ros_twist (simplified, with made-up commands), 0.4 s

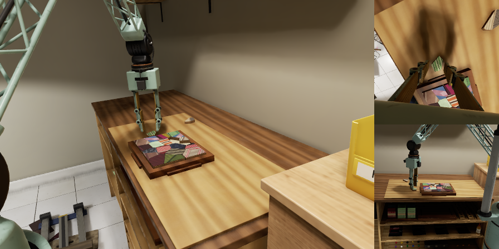R 503 643 860, 0 -1 -100, 88 -48 0, 53. Base. Camera 234 -412 1230, 37 87 -33, 91 -41 -7

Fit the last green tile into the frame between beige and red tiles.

twist: {linear: {x: 0.000, y: 0.000, z: -0.019}, angular: {x: -0.01, y: 0.00, z: 0.00}}
gripper: {position: 0.053}
cmd_vel: {linear: {x: 0.000, y: 0.000}, angular: {z: 0.000}}
